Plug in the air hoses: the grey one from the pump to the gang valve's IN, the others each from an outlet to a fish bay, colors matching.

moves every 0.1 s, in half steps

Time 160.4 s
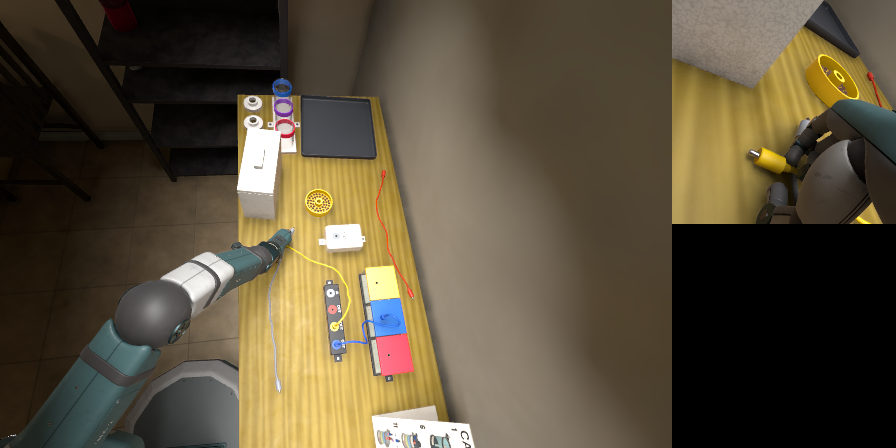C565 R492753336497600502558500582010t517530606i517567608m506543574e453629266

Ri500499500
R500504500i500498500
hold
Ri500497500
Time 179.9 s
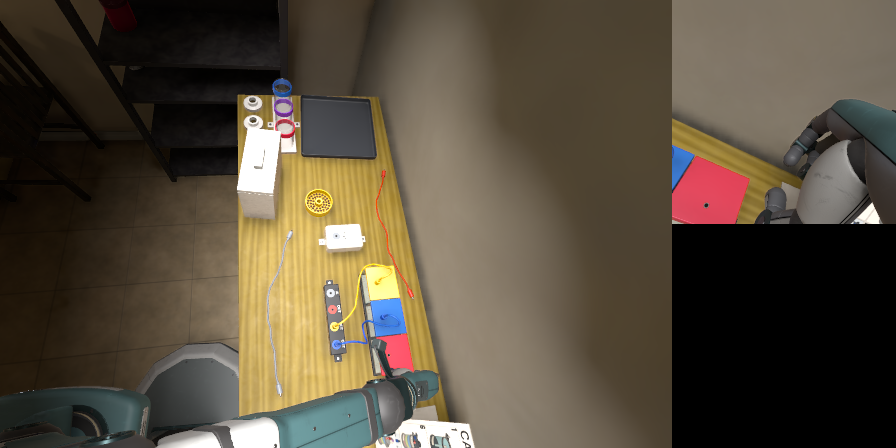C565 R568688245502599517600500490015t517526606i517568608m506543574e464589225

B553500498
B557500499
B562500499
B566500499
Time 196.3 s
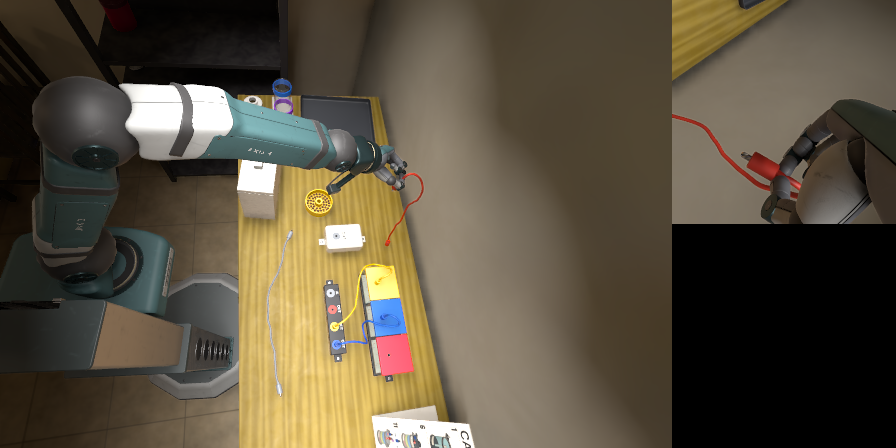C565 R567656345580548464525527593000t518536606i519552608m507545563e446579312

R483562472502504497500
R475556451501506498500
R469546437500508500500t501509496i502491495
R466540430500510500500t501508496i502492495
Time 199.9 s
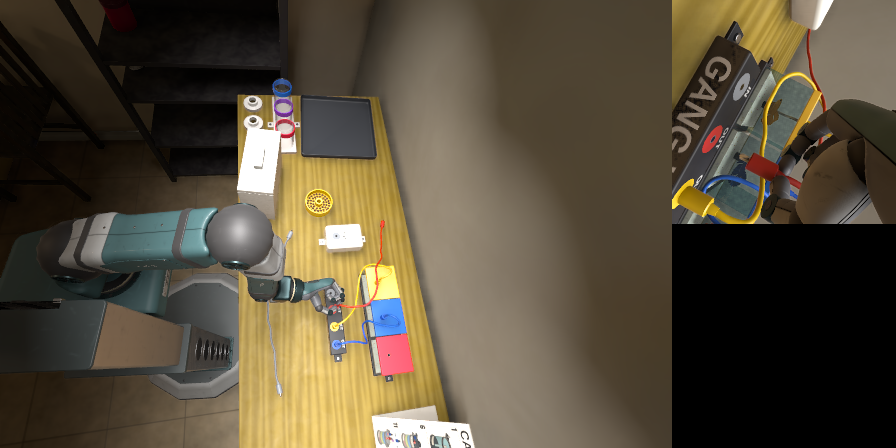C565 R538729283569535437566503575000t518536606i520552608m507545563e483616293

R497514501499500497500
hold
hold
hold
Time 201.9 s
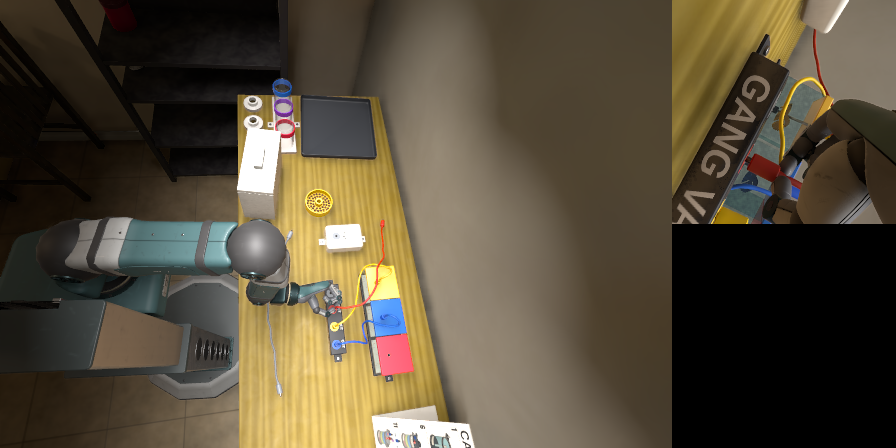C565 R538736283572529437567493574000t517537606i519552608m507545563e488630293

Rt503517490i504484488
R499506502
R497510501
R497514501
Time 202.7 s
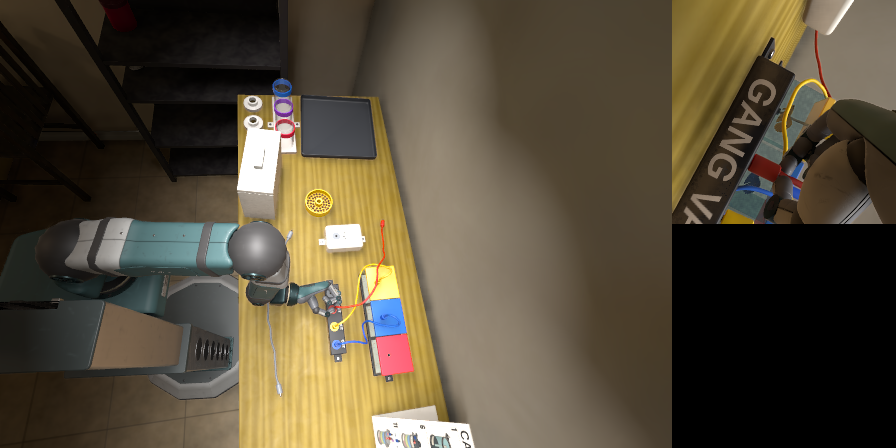C565 R538737283572529437567493574000t516537605i519553608m507545563e488632293

hold
R498508499
R498504499
R498498499
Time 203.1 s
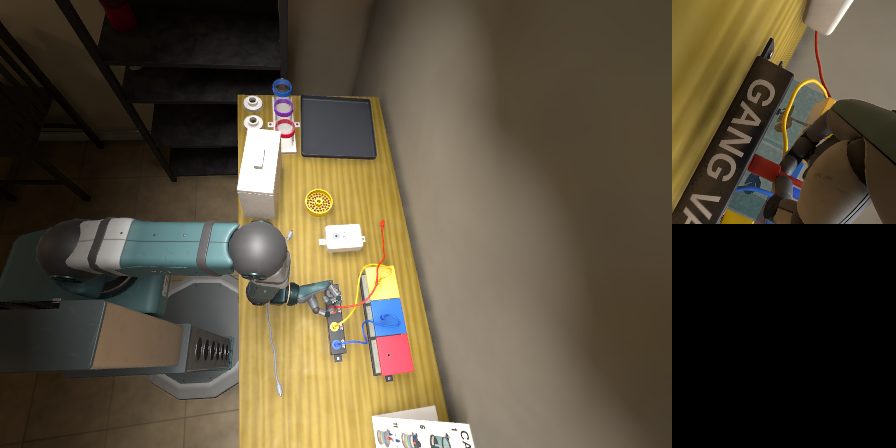C565 R538737283572529437567493574000t517537605i519552608m507545563e488631293

R498494499
hold
R500496500500500500500t503515492i503485490
Rt503517491i504484489
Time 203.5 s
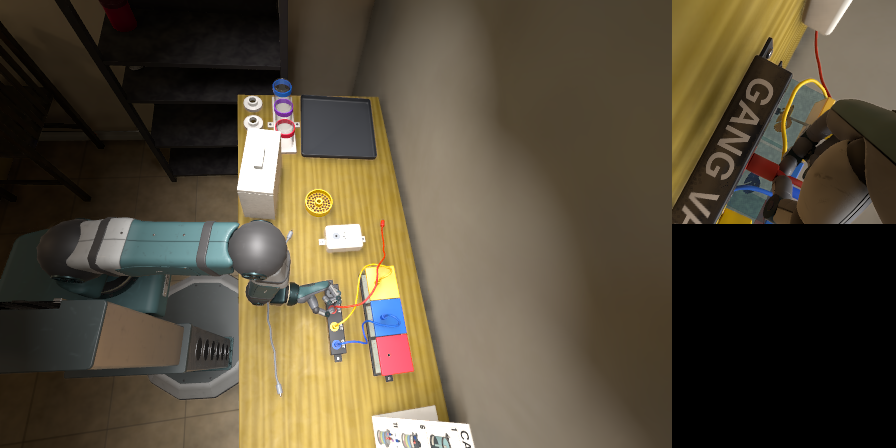C565 R538737283572529437567494574000t517537605i519552608m507545563e488631293

hold
R500500500t503517490
hold
hold
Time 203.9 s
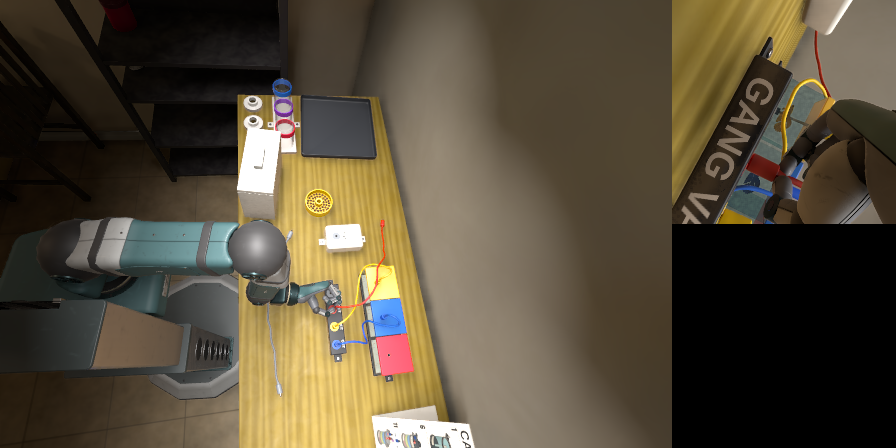C565 R538737283572529437567494574000t517537605i519552608m507545563e488631293

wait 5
Ri504483488
Rt503514492i503487490m500500501
Rt502504498i501499496m500499505
Rt501493500i499511499m499499510
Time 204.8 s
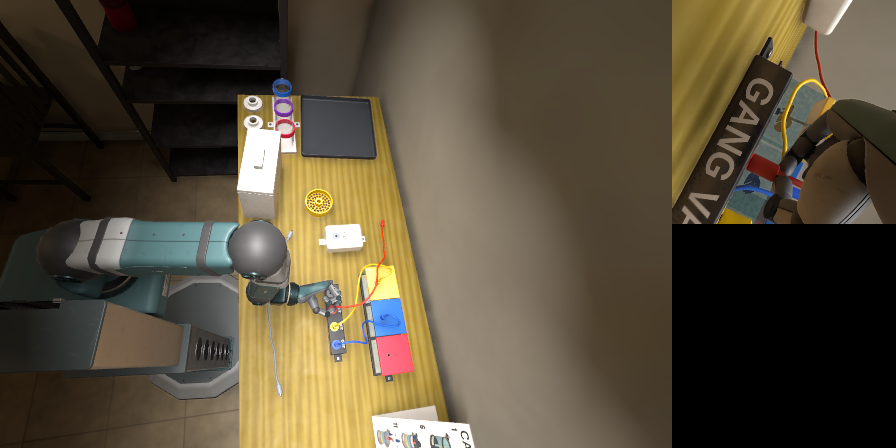C565 R538737283572529437567494574000t517537605i519553608m507544564e488631293

Rt501490502i498515500
Rt501488503i498515501m500500506
Rt500493502i499507501
Rt500497499
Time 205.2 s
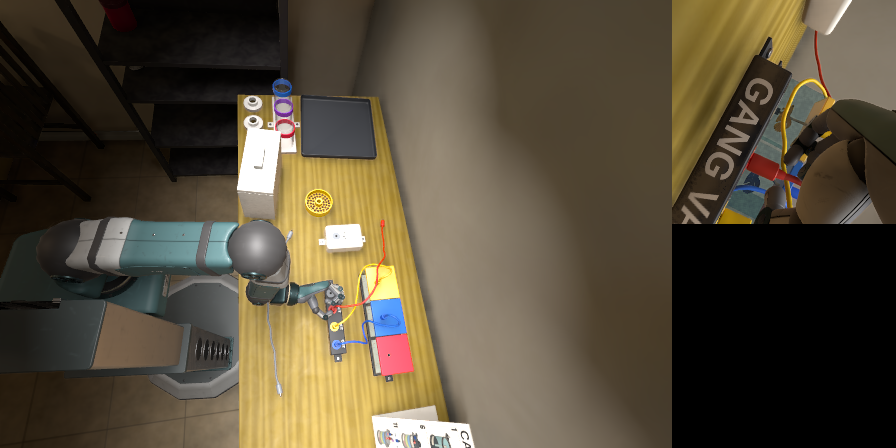C565 R538737283572529437567494574015t518526608i517569608m506543574e488631293

Ri500499500m500500501
Rt500500499
hold
R495498504
R488494509500498500500
R479486518501496503500
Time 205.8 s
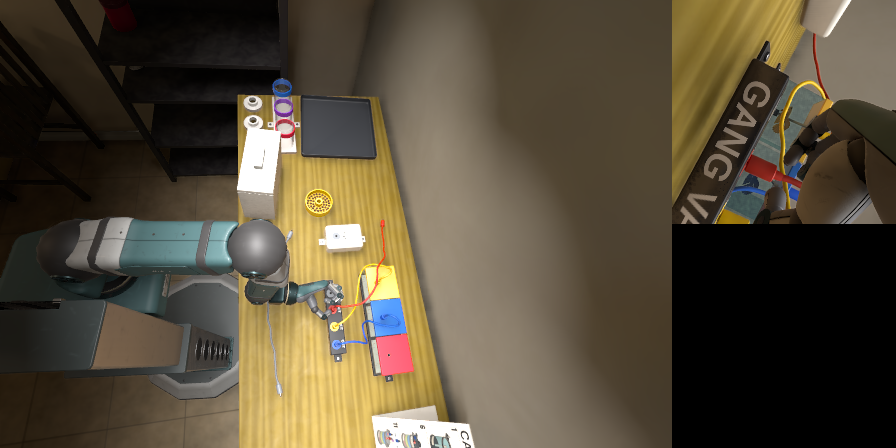C565 R536736284572530438567494574015t518526606i517568608m506543574e488630294

R473478524500494504500
R470468525500494509500
R473456524500494516500
R479456518501496519500
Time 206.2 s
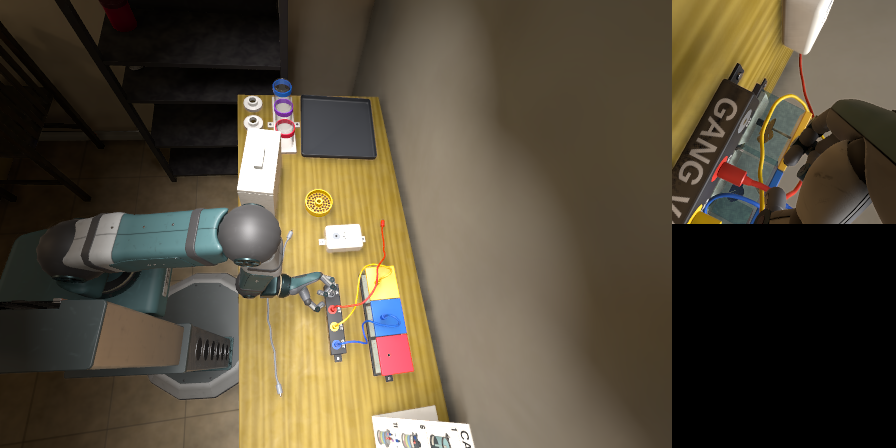C565 R531730289572535441564498577015t518526606i517568608m506543574e484620297

R486468513501498514500
R493484508501498507500
hold
hold
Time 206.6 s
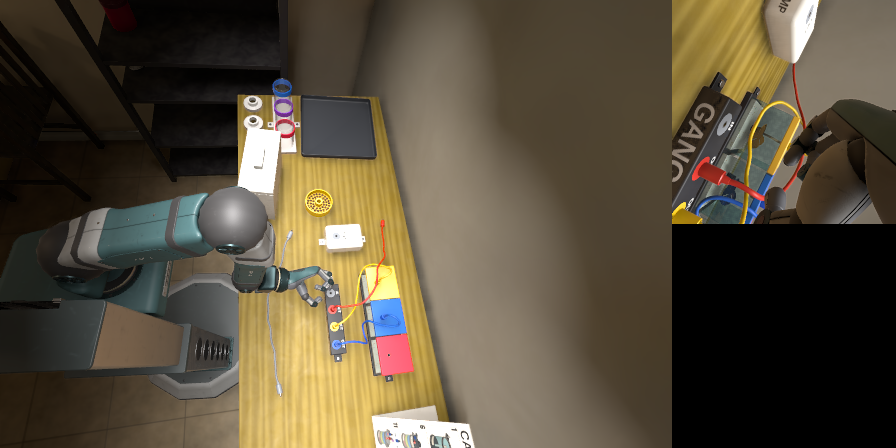C565 R529726291571540442563502578015t518526606i517568608m506543574e481612298

hold
R503498502503500502500
R510496510509502505500
R519494520516502509500
R527492529521502512500
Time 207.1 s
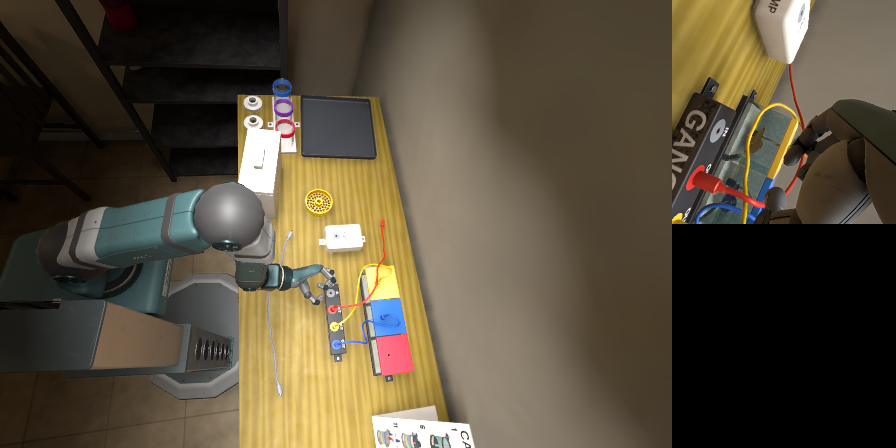C565 R531725293569546444563500577015t518526606i517568608m506543574e479609299

R534492537526504515500
R540490543529506518500
R543488547531508522500
R544488548531510522500
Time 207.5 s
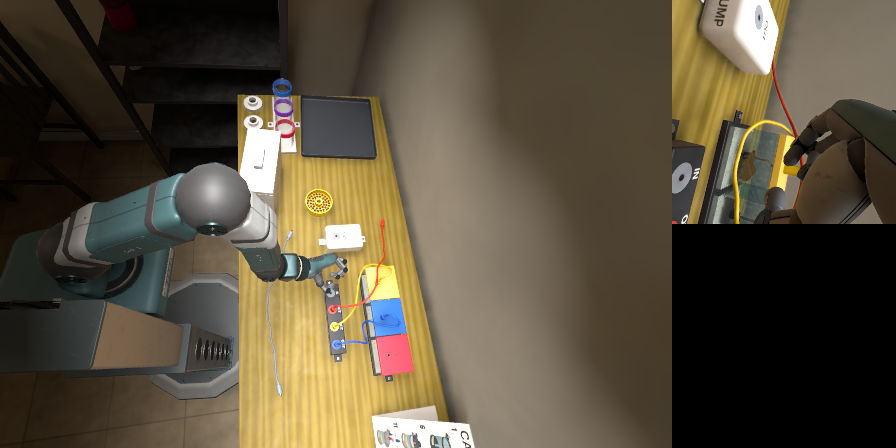C565 R539724302559565452567493574015t518526606i517568608m506543574e474602303

R543490547529512521500
R544490548529512521500
R544490548527514522500
R544490548527514522500
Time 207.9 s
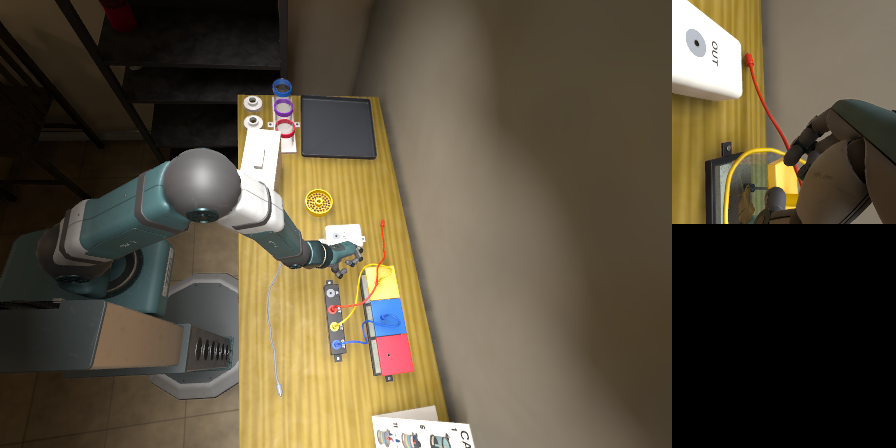C565 R548723312543582463575489565015t518526606i517568608m506543574e471599306

R544490548527516522500
R544492548525518521500
R544492548524518523500
R544492548522520522500
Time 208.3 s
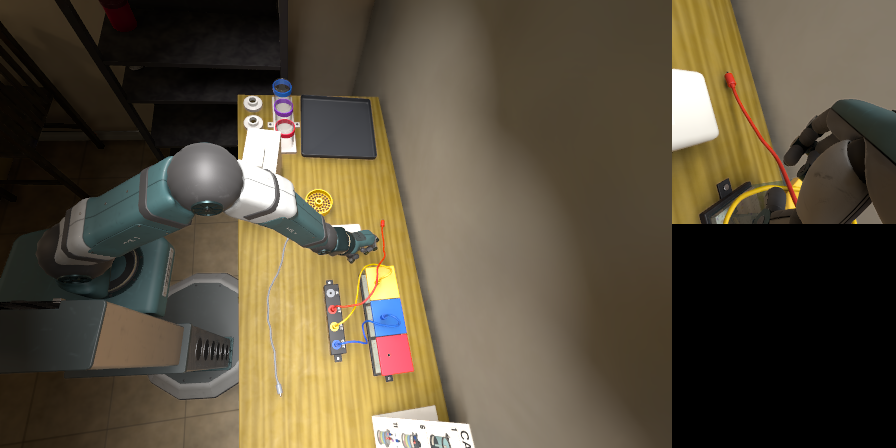C565 R557721322524594475585492552015t518526606i517568608m506543574e472600309

R544492548522522522500
R544492548520522522500
R544494545520522522500
R544494545518524521500
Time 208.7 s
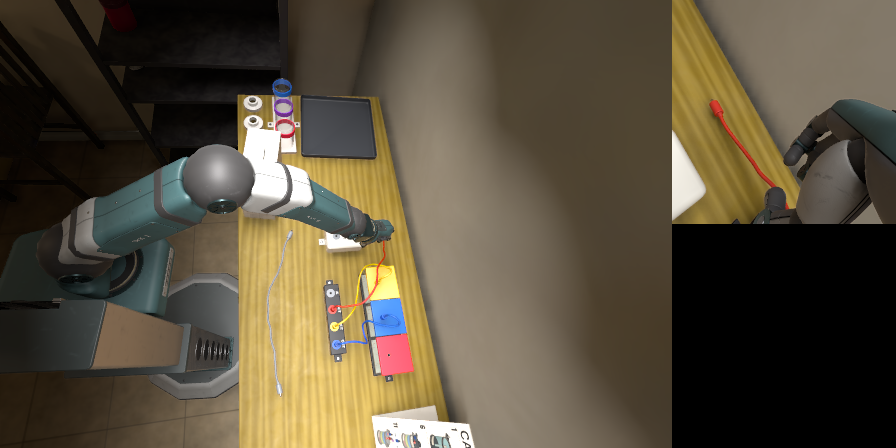C565 R566720332505599488593500537015t518526606i517568608m506543574e476606312

R545494546518526521500
R545494546515526522500
R545494546513526521500
R544494545513526521500
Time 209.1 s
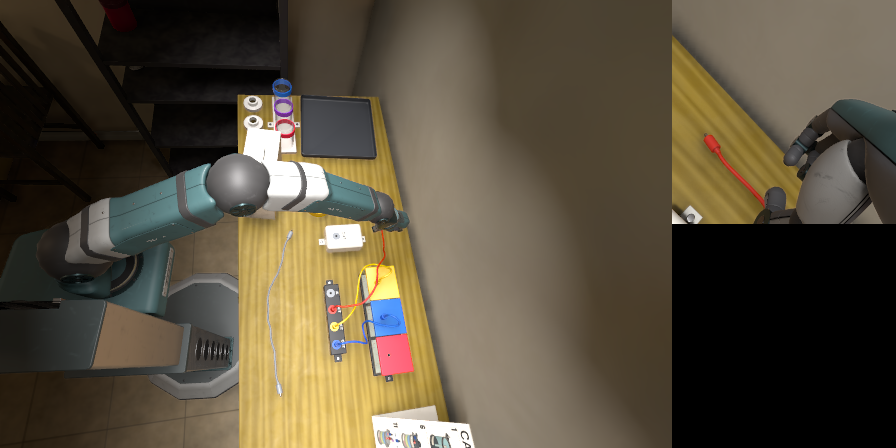C565 R575719342487599500597513519015t518526606i517568608m506543574e481617316

R539494540511524518500
R533496535508522514500
R523496524506516510500
R515498515503510506500
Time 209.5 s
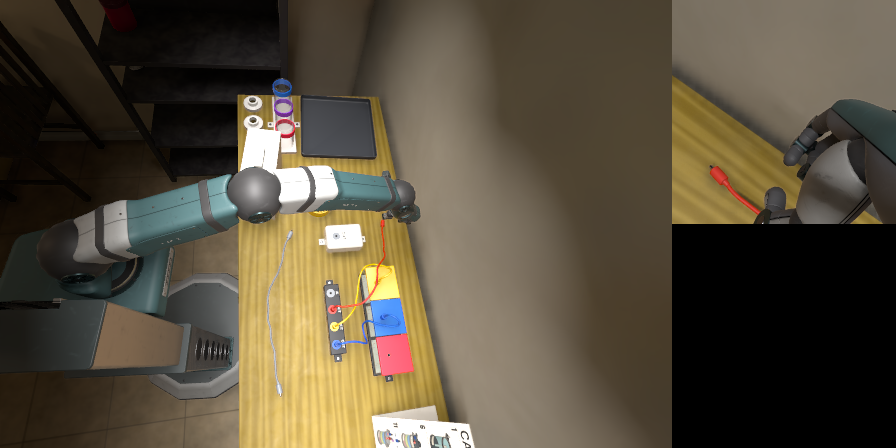C565 R581718350476597510597524504015t518526606i517568608m506543574e485631319

R508498507
hold
R500498500500500500500
hold
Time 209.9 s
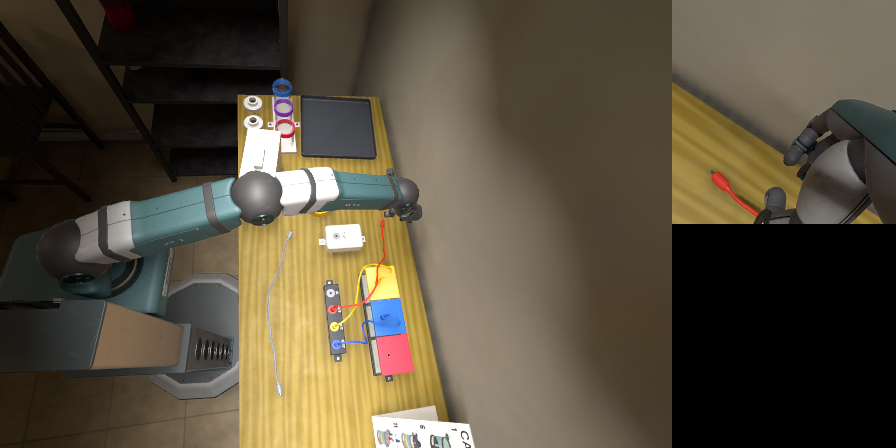C565 R582717351475596511597525503015t518526606i517568608m506543574e486633319

hold
R498508499501502498500
R497518498503502495500
R495532497504504489500
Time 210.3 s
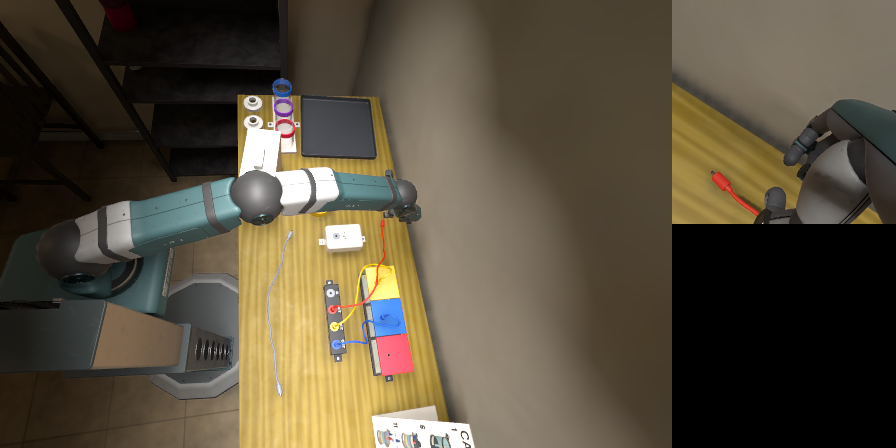C565 R582719351476596512597524502015t518526606i517568608m506543574e486633319

R491544495507506483500
R488560493511510481500
R486568492513512477500
R488564493512510479500
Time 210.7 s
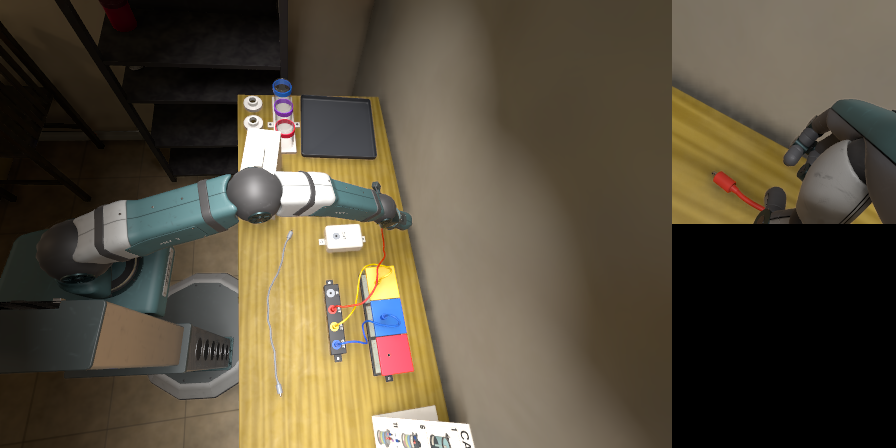C565 R580731350491598520599510497015t518526606i517568608m506543574e485629318

R490552494510508483500
R493536496507504488500
R495522497505502491500
R497510498
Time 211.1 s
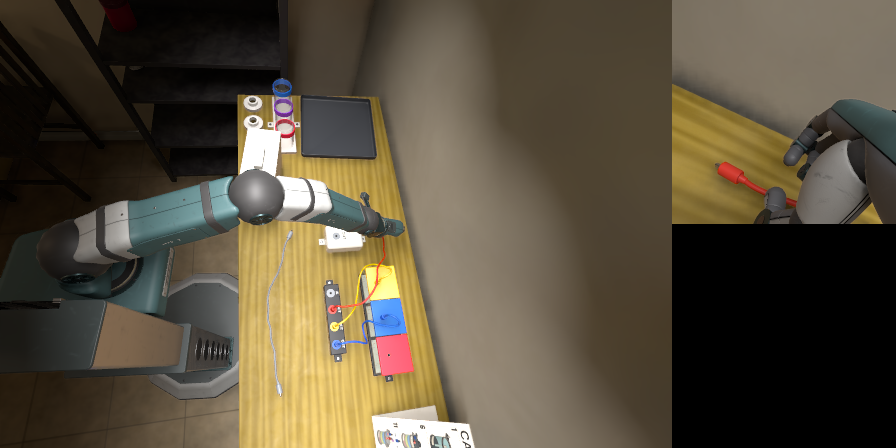C565 R579740349502597525600500493015t518526606i517568608m506543574e486631318

R498504499
R500500500500500500500
hold
R501500503t500501500
R502508508503502499500t500503499i501497499m500500499
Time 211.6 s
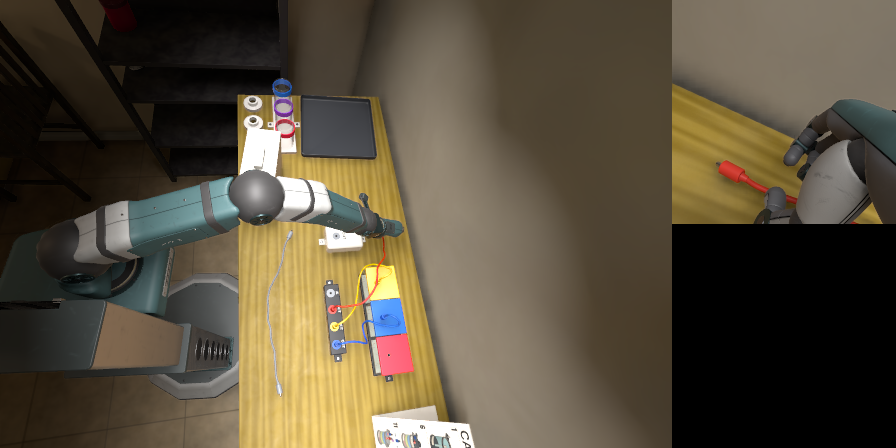C565 R579740350502597526600500493014t518526606i517568608m506543574e486631318

R504518514504504500500t500501500i500499500m499500500
R506528522507506499500t500505499i501495498m500500498
R509532528510506499500t500500501i499500500m500500501
R506534522507506499500t500503499i500496499m500500499
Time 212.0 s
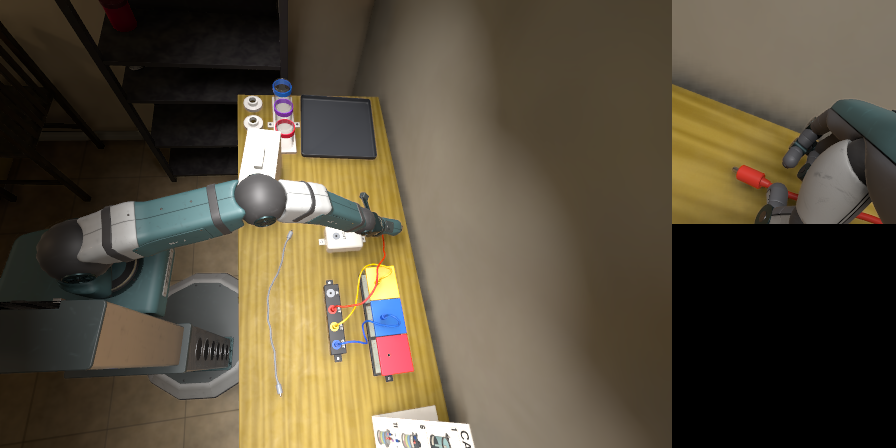C565 R581747355503595531599500488010t518529606i518565607m506543574e487638320

R504532514504504500500t500499501i500501501m500500501
R502526505i500501501
R501520503501500498500
R500512500
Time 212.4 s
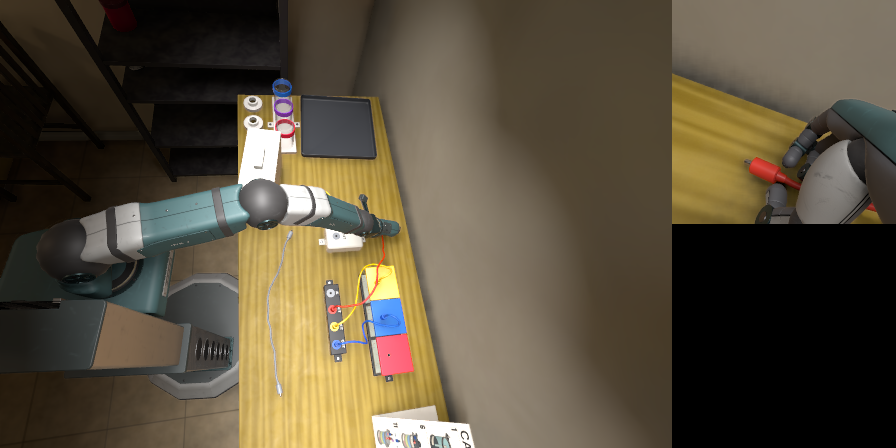C565 R581752356504595532599500487011t518529607i518566608m506543574e487644321

hold
hold
R498500499
hold
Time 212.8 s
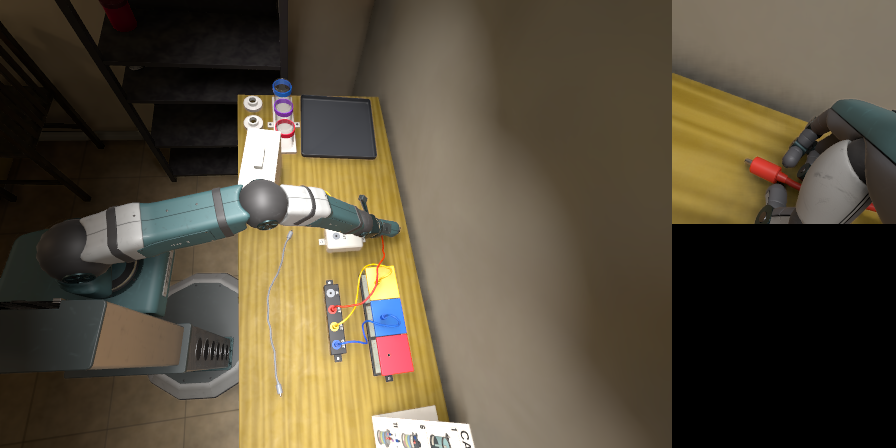C565 R581752356504595532599500487011t518529607i518566608m506543574e487644321

hold
hold
R498498499t500505500i500495500
R494496499
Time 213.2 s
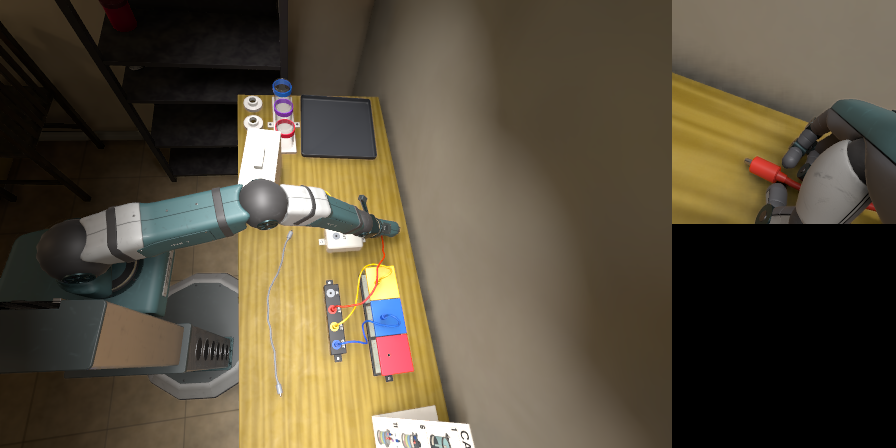C565 R581752356504595532599500487008t518531607i518563608m506543574e487644321

Ri501495500
Ri501495500
Rt500501500i501495500
Rt500501500i500495500
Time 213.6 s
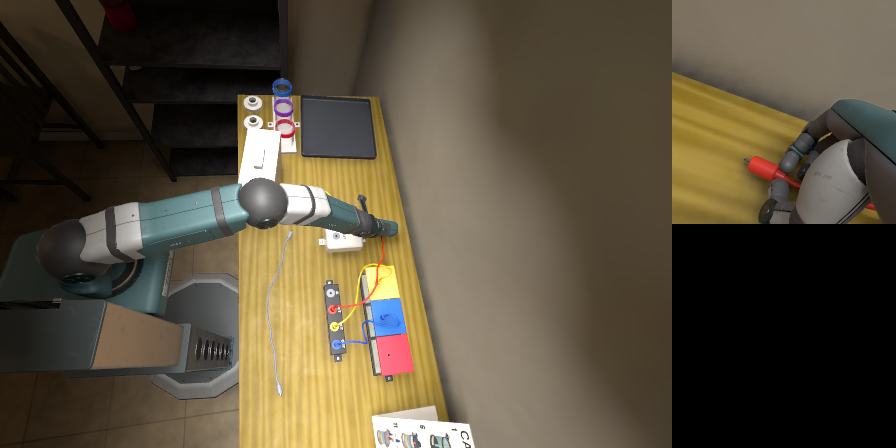C565 R580752356504595532599500487002t518534607i519557608m506543574e487643321

Rt500502500i500495500
Rt500503500i500497500
Rt500502498i500497498
Rt501507496i502493496m500500497
